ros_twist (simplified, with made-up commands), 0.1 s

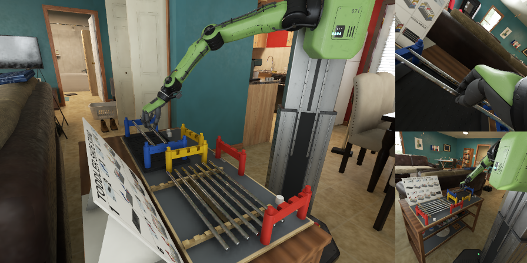R 180 -740 124, 0 -5 -100, 65 -76 4, 7, tips 14 37 125, 22 59 127, 4 59 125, -10 40 66. Base. Camera 1045 -355 441, -92 -18 -34, -20 98 3

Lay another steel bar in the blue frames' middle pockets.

twist: {linear: {x: 0.013, y: 0.012, z: -0.013}, angular: {x: 0.00, y: 0.00, z: 0.00}}
gripper: {position: 0.000}
thumb: {thumb_x: 0.000, thumb_y: 0.000, thumb_z: 0.000}
index: {index_x: 0.000, index_y: 0.000, index_z: 0.000}
middle: {middle_x: 0.000, middle_y: 0.000, middle_z: 0.000}
ring: {ring_x: 0.000, ring_y: 0.000, ring_z: 0.000}
cmd_vel: {linear: {x: 0.000, y: 0.000}, angular: {z: 0.00}}
